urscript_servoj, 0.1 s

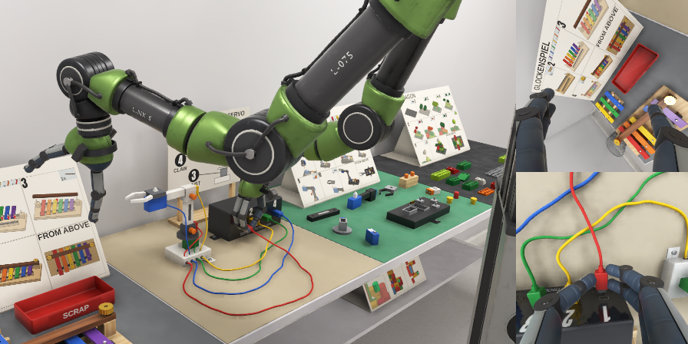R joints 14 14 62 -35 -84 -71, 506 -384 55, 7 5 -100, 44 89 8, 12, tips 0 -16 144, 12 14 147, -12 13 146. L joints -7 32 76 5 -112 8, 715 130 300, 57 -7 -82, -82 -2 -57, 126, tips 0 75 145, 12 -74 147, -12 -74 147. Torso joints 816. Base. Camera 77 1032 706, 26 -91 -32, -95 -29 5
servoj([0.2469, 0.2510, 1.0788, -0.6167, -1.4652, -1.2321]) # right
rq_move(231) # right
set_thumb([0.000, -0.016, 0.144]) # right
set_index([0.012, 0.014, 0.147]) # right
set_middle([-0.012, 0.013, 0.146]) # right
servoj([-0.1280, 0.5523, 1.3261, 0.0876, -1.9547, 0.1323]) # left
rq_move(0) # left
set_thumb([0.000, 0.075, 0.145]) # left
set_index([0.012, -0.074, 0.147]) # left
set_middle([-0.012, -0.074, 0.147]) # left
set_torso([0.816])
set_base([0.000, 0.000, 0.0000])

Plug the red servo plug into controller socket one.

servoj([0.2468, 0.2585, 1.0684, -0.6172, -1.4628, -1.2303]) # right
rq_move(254) # right
set_thumb([0.000, 0.001, 0.138]) # right
set_index([0.012, -0.002, 0.140]) # right
set_middle([-0.012, -0.002, 0.140]) # right
servoj([-0.1280, 0.5536, 1.3240, 0.0876, -1.9537, 0.1321]) # left
set_base([0.000, 0.000, -0.0001])
